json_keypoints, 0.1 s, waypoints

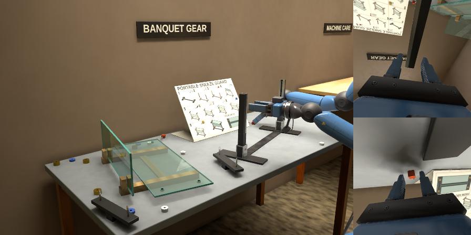R 768 -289 28, 70 10 -71, -14 99 -1, 38. L 543 232 241, 100 4 0, -4 100 -1, 47. Base. Camera -13 1429 532, 61 -75 -25, -78 -63 -2
{"right": {"points": [683.8, -300.7, 113.4, 771.9, -317.8, 28.6, 763.6, -260.2, 28.2]}, "left": {"points": [422.9, 227.3, 241.2, 541.5, 265.4, 241.2, 544.0, 198.1, 241.7]}, "base": [0.0, 0.0, 0.000]}

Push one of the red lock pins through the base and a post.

{"right": {"points": [685.6, -302.1, 105.2, 771.6, -299.3, 21.0, 768.5, -279.4, 20.9]}, "left": {"points": [423.3, 227.1, 241.0, 542.0, 265.2, 241.8, 544.5, 197.9, 242.3]}, "base": [-0.3, -0.6, 0.000]}
